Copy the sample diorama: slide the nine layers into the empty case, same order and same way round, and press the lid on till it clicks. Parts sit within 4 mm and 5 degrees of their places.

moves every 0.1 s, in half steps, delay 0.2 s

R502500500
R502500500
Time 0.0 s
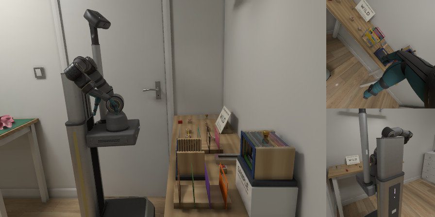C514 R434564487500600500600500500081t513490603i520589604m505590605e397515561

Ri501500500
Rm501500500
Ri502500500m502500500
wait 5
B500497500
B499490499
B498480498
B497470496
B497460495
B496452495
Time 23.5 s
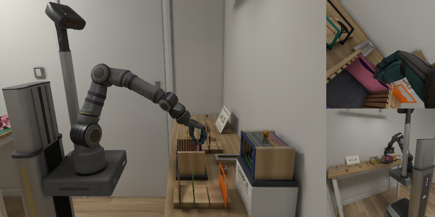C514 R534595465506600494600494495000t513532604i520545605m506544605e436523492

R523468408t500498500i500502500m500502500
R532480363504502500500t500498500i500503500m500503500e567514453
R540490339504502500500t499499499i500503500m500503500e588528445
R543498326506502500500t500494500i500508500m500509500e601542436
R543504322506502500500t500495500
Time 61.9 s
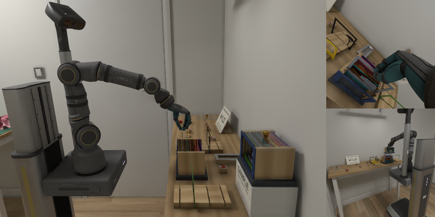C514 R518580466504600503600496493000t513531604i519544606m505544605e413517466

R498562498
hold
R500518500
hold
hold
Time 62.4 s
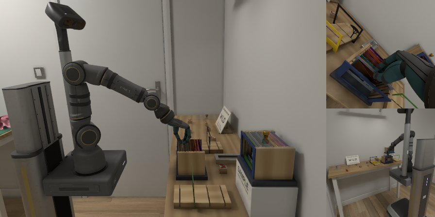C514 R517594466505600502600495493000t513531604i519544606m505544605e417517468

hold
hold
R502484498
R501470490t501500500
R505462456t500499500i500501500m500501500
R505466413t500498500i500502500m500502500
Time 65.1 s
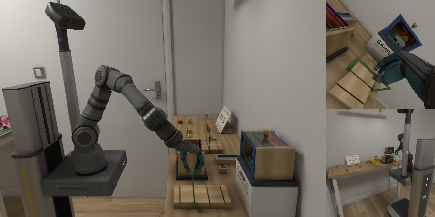C514 R521598416505600500600495492008t512528604i520549606m506549606e446524471

Rt500504500
Rt500501499i499498499
Rt500501499
R502498500
R502488500
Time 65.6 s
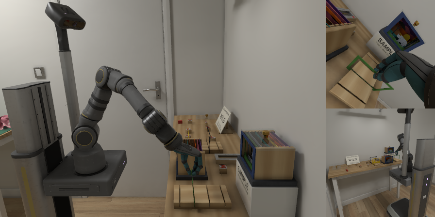C514 R521600416505600500600495492000t512531605i520543605m506543605e446524471

R500474500
R500454500
R500436500
R500428498
R500430498
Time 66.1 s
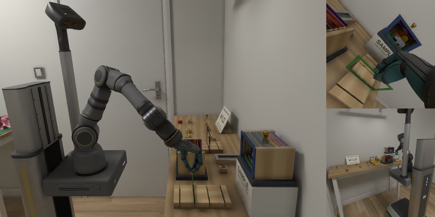C514 R521596416505600500600495492000t512531604i520543605m506543605e445524471

R500448498
R502464500
hold
hold
hold
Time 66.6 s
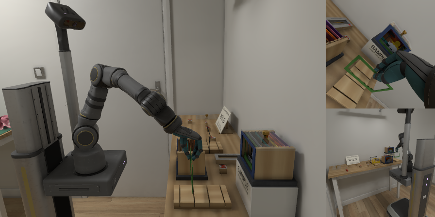C514 R521585416505600500600495492000t512531604i520543605m506543605e441522471

hold
hold
R500486500
R500468500498500498500
R499434508496500498500e477490510
R498408522494500498500
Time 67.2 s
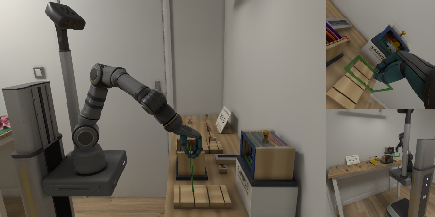C514 R521584416505600500600495492000t512531604i520543605m506543605e441522471

R492412559494500500500
R487434597
R484466630e356480431
R485486646e370492420
R486492656
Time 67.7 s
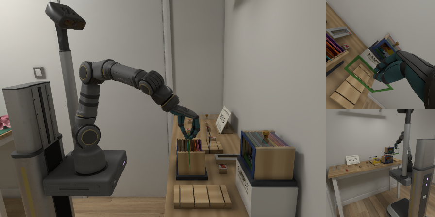C514 R519570425505600496600495492000t512531604i520543605m506543605e430518472

R486488660
R484492656498500498500
R483498644
R486510611
R492520575
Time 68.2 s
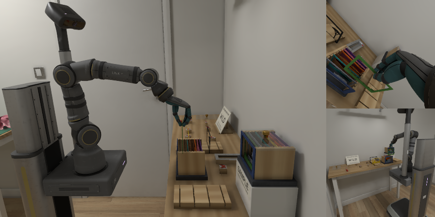C514 R517569454505600496600495492000t512531604i520543605m506543605e411517462

R497520538
R499514516
hold
hold
hold
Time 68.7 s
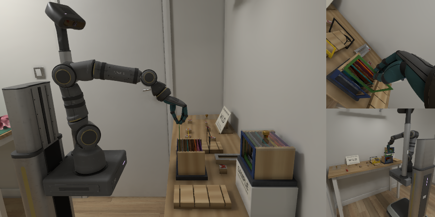C514 R515571467505600496600494492000t512531604i520543605m506543605e409517463

R502502500
R502506500
R502508500
R502510498
R502510498
R502510498
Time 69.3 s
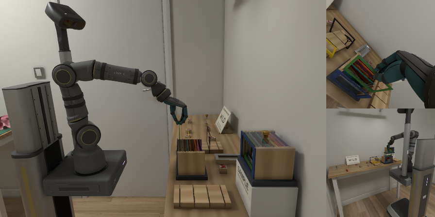C514 R515572467505600496600494492000t512531604i520543605m506543605e409517463

R500508498
hold
hold
R502500500
R502500500
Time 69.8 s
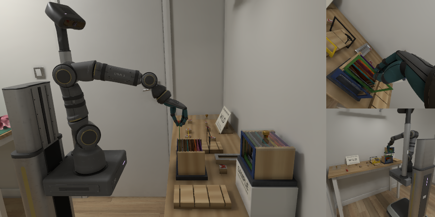C514 R515574467505600496600495492000t512531604i520543605m506543605e409517464

hold
R502502500
R500510500
R500524500
R500548498
R500570498500500498500
R500586498
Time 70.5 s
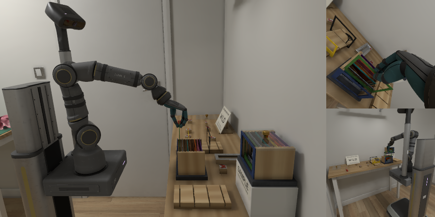C514 R515576467505600496600495492000t512531604i520543605m506543605e409517464

R500592500498500498500
R500580500
R500560500
R500536500
hold
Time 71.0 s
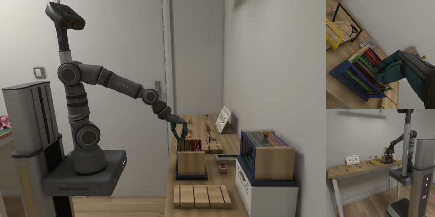C514 R515591467506600495599494492000t512531604i520543605m506543605e413517466

hold
hold
hold
R502486500
R502474506t500501500i500499500m500499500
R511466535502500500500t500499500i500501500m500501500
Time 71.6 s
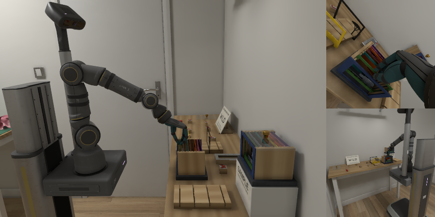C514 R515594467506600495599493492000t512531604i520543605m506543605e415517467

R519468571t500498500i500502500m500502500
R530478608504500502500t500498500i500503500m500503500
R538488633t500497500i500504500m500504500
R541496647504500502500t500493500i500511500m500510500
R542498651504500500500t501495500i500509500
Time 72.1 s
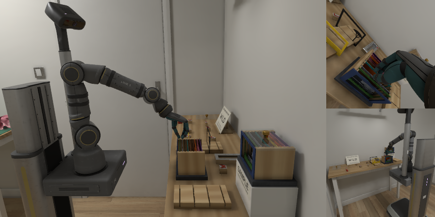C514 R517589475506600495599494492003t512529604i520544605m506544605e415516469

R539500647506500500500t501497500
R536500636
R528500608
R522500579504500500500
R511500545
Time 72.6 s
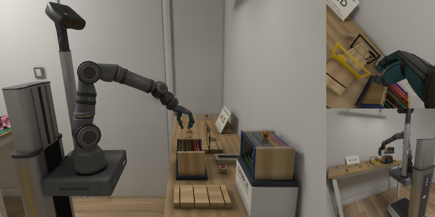C514 R525589503505600498600495492018t513524604i520554605m506554605e427518477

R508500521
R503500508
hold
hold
hold
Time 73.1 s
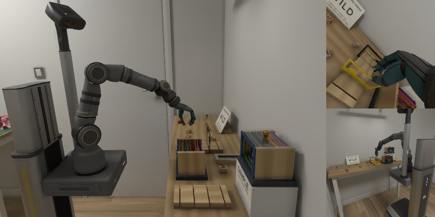C514 R528589513505600499599495491018t513523604i520554605m506554605e431519482

hold
hold
hold
R500498496
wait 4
R502496498
R502488498e498488506
R502472498e498472506
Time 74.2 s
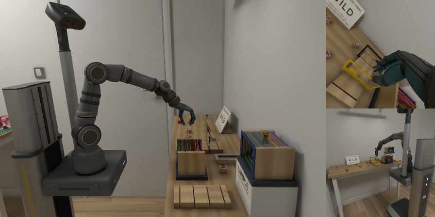C514 R527589513505600500600495492018t513523604i520554605m506554605e431519481

R500454500e498456504
R500438498e498446500
R500430498e498442498
R500432498e498440498
R502436498e500440500
